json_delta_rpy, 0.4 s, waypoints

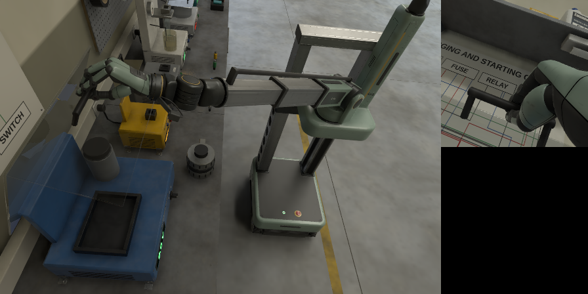R 603 -864 1522, 32 -89 -32, 0 -34 94, 0, tips 16 41 123, 21 53 126, 5 45 122, -12 47 122. Camera 1063 -580 1922, -64 4 -77, -4 100 8

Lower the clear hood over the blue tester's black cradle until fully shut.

{"arm": {"position": {"x": -0.1, "y": 70.9, "z": -62.5}, "rotation": {"roll": -1.5, "pitch": 0.3, "yaw": -0.1}, "thumb": {"thumb_x": 5.7, "thumb_y": 38.5, "thumb_z": -23.8}, "index": {"index_x": -3.5, "index_y": -29.7, "index_z": -15.6}, "middle": {"middle_x": -0.3, "middle_y": -6.8, "middle_z": -4.2}, "ring": {"ring_x": 0.0, "ring_y": -0.4, "ring_z": -0.1}}}
